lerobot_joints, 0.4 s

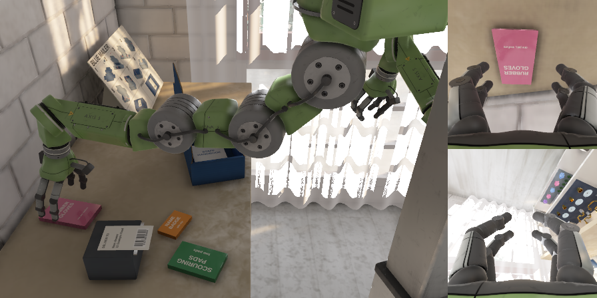R joints 1 -37 82 72 139 122 46, 492 -203 140, 31 0 -95, -1 100 0, 34, tips 18 -25 146, 18 25 146, -18 25 147, -18 -24 147. L joints 56 42 27 22 30 -99 -57, 430 721 73, 8 13 -99, -85 52 0, 112, tips 19 64 146, 18 -64 147, -18 -63 147, -18 64 146. Torso joints 756. Base. Camera -474 539 754, 80 -23 -55, -28 -96 -2
{"right_j1.pos": 1.4, "right_j2.pos": -37.4, "right_j3.pos": 82.3, "right_j4.pos": 71.7, "right_j5.pos": 138.8, "right_j6.pos": 121.9, "right_j7.pos": 46.4, "right_grip.pos": 27, "right_thumb_x.pos": 18.5, "right_thumb_y.pos": -24.6, "right_thumb_z.pos": 146.4, "right_index_x.pos": 18.4, "right_index_y.pos": 25.1, "right_index_z.pos": 146.2, "right_middle_x.pos": -18.4, "right_middle_y.pos": 24.9, "right_middle_z.pos": 146.7, "right_ring_x.pos": -18.4, "right_ring_y.pos": -24.5, "right_ring_z.pos": 146.7, "left_j1.pos": 56.2, "left_j2.pos": 41.9, "left_j3.pos": 27.4, "left_j4.pos": 22.4, "left_j5.pos": 30.2, "left_j6.pos": -99.4, "left_j7.pos": -57.0, "left_grip.pos": 89, "left_thumb_x.pos": 18.5, "left_thumb_y.pos": 63.9, "left_thumb_z.pos": 146.4, "left_index_x.pos": 18.4, "left_index_y.pos": -63.8, "left_index_z.pos": 147.1, "left_middle_x.pos": -18.4, "left_middle_y.pos": -63.5, "left_middle_z.pos": 146.9, "left_ring_x.pos": -18.4, "left_ring_y.pos": 64.2, "left_ring_z.pos": 146.5, "t1.pos": 755.7, "forward.pos": 0.0, "left.pos": 0.0, "turn_left.pos": 0.0}

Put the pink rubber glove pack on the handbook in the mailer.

{"right_j1.pos": 1.5, "right_j2.pos": -37.5, "right_j3.pos": 82.4, "right_j4.pos": 71.8, "right_j5.pos": 138.8, "right_j6.pos": 121.9, "right_j7.pos": 46.3, "right_grip.pos": 27, "right_thumb_x.pos": 18.5, "right_thumb_y.pos": -24.8, "right_thumb_z.pos": 146.5, "right_index_x.pos": 18.4, "right_index_y.pos": 25.5, "right_index_z.pos": 146.3, "right_middle_x.pos": -18.4, "right_middle_y.pos": 24.5, "right_middle_z.pos": 146.0, "right_ring_x.pos": -18.4, "right_ring_y.pos": -24.8, "right_ring_z.pos": 146.0, "left_j1.pos": 55.0, "left_j2.pos": 50.9, "left_j3.pos": 15.5, "left_j4.pos": 18.1, "left_j5.pos": 26.6, "left_j6.pos": -91.5, "left_j7.pos": -59.2, "left_grip.pos": 88, "left_thumb_x.pos": 18.5, "left_thumb_y.pos": 63.9, "left_thumb_z.pos": 146.4, "left_index_x.pos": 18.4, "left_index_y.pos": -63.3, "left_index_z.pos": 147.1, "left_middle_x.pos": -18.4, "left_middle_y.pos": -63.2, "left_middle_z.pos": 146.8, "left_ring_x.pos": -18.4, "left_ring_y.pos": 64.2, "left_ring_z.pos": 146.4, "t1.pos": 755.7, "forward.pos": 0.1, "left.pos": -0.1, "turn_left.pos": 0.0}
